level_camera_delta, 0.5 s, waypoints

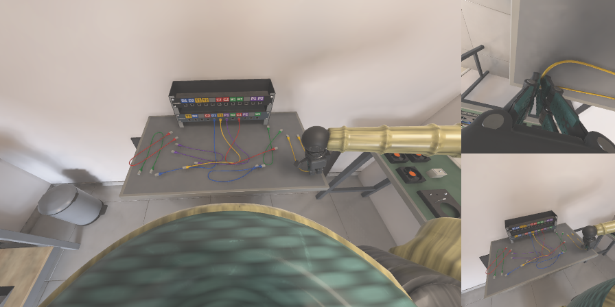R 371 624 364, 38 92 2, -4 -1 100, 6. Base. Head -3 54. Camera 670, 0 81 59, 100 0 0

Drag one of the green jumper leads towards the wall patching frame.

R328481549499533500520 B500500500
